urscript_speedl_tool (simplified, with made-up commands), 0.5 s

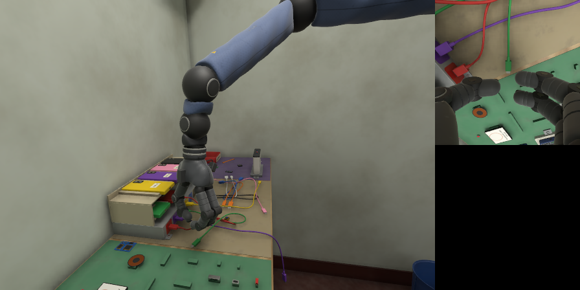R -82 331 507, -9 99 -10, 74 0 -67, 19, tips 0 -21 159, 15 19 160, -15 20 160. Base. Camera 1200, -1 23 97, 100 5 0

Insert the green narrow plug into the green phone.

speedl(in_tool([0.006, 0.001, 0.020, -0.01, 0.01, -0.14]), a=5)
rq_move(225)
set_thumb([0.000, 0.000, 0.000])
set_index([0.000, 0.000, 0.000])
set_middle([0.000, 0.000, 0.000])
set_base([0.000, 0.000, 0.000])
